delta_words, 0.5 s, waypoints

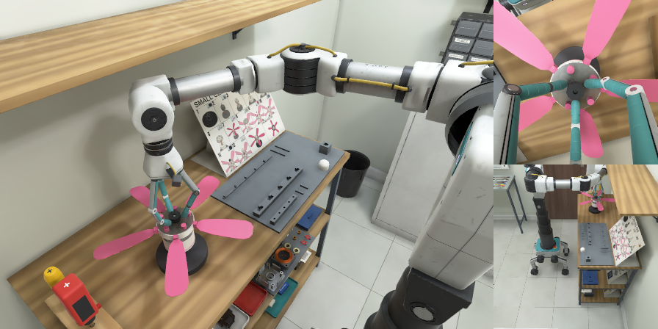R -185 574 531, 1 100 0, -100 1 -6, 33, tips 0 -23 199, 20 11 200, -20 11 200. Base. Camera 1544, 0 61 79, 100 0 0

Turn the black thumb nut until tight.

R right 1 cw 21 close 22t500509499i488493497m512493498 B500500500
